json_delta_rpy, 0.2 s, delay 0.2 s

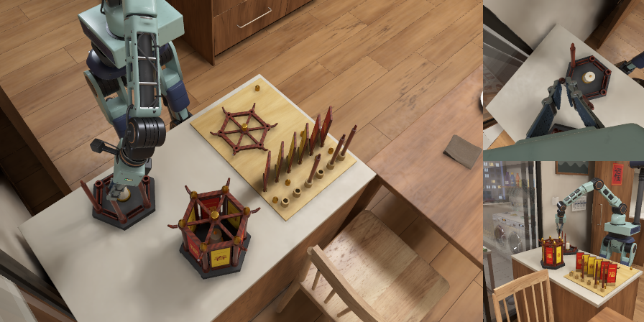R 476 -357 221, -25 -36 -90, -82 58 -1, 13. Base. Camera 1042 -461 1190, -37 37 -85, 66 75 4

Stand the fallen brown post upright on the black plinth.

{"arm": {"position": {"x": -0.4, "y": -0.2, "z": -0.7}, "grip": 0.06}}
